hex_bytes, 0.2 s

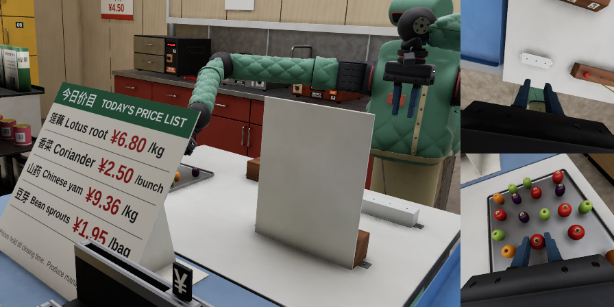R -193 441 1331, -49 71 -51, -72 0 69, 29. L 447 187 1101, 0 100 0, -78 0 63, 28. Base. Camera 476, 1 28 96, 100 -5 0

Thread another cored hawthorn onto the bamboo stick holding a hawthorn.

8FE77A68680C8067F8C60800800800800800800BF8800800800
